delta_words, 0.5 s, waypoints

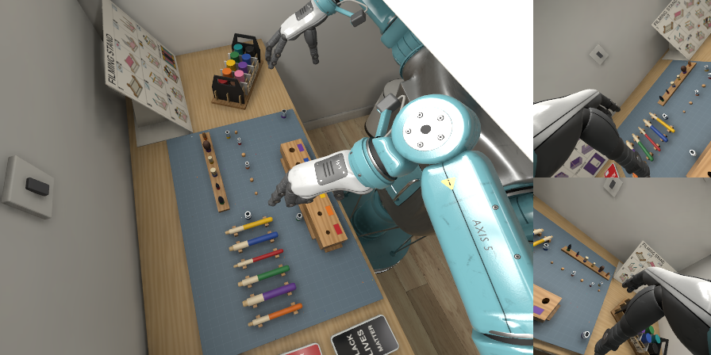R 71 443 562, 0 100 0, -99 0 -11, 96, tips 15 -12 123, 21 106 124, 4 106 125. L 70 403 163, 0 100 0, 99 0 11, 72, tips 15 12 123, 15 -106 124, 6 -43 75. Base. Camera 717, 0 89 45, 100 0 0

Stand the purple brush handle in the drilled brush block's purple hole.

R close 25i494500500m502437450 L close 1t500500500i500500500m500500500 B500500500
